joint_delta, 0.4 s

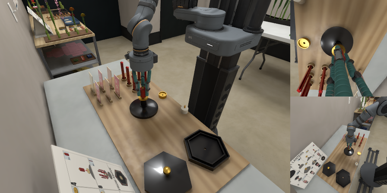R joints 72 -98 56 82 -13 49 -132, 504 47 121, 0 0 -100, 56 83 0, 29. Torso joints 839. Base. Camera 808 582 594, -39 -67 -63, -85 53 -3

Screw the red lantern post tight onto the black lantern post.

R540461518456488531981491
